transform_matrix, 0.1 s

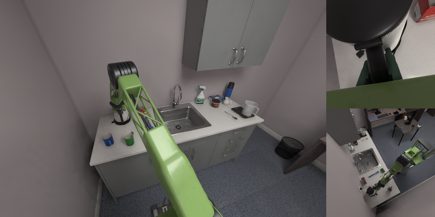R 1081 194 141, 52 -2 -85, -4 -100 1, 24. Base. Camera 23 162 846, 77 -32 -55, -38 -92 0
matrix: 0.853 -0.036 0.520 1.081 -0.027 -0.999 -0.023 0.194 0.521 0.006 -0.854 0.141; gripper: 0.024
base: 0.000 0.000 0.000

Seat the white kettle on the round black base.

matrix: 0.841 -0.038 0.540 1.082 -0.028 -0.999 -0.026 0.192 0.541 0.007 -0.841 0.143; gripper: 0.000
